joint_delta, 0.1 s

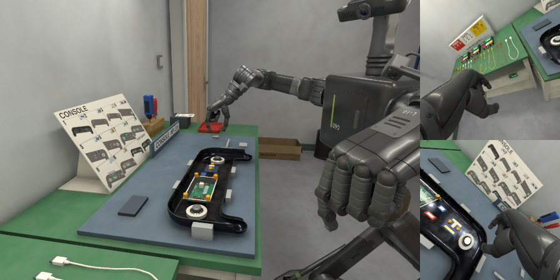R joints 103 67 -90 128 -116 81 -112, 440 -260 159, 0 0 -100, 99 -11 0, 25, tips 15 19 125, 15 74 126, 6 44 74, -10 40 66, -21 39 59. L joints 6 82 33 114 83 -91 20, 381 451 248, 0 0 -100, -100 0 0, 24, tips 15 -19 124, 15 -74 125, 6 -43 74, -10 -40 66, -21 -39 59. Torso joints 271. Base. Camera 580 675 428, -11 -94 -32, -99 12 1

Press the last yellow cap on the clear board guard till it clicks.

R505595518505550453367499t500500500i500500500m500500500r500500499l499500499 L500501499500500501500501t500501500i499500500m500500500r500500500l500499499 B500500500
